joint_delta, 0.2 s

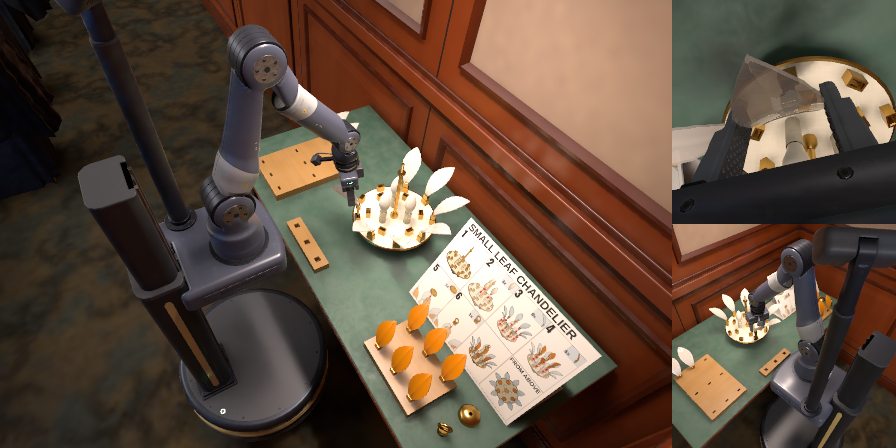R joints 0 25 114 -4 36 -156, 409 -6 154, 10 -4 -99, 35 94 0, 55. Torso joints 559. Base. Camera -55 -752 1096, 31 55 -78, 88 -48 1

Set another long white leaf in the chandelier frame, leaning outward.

R502527508503463498475
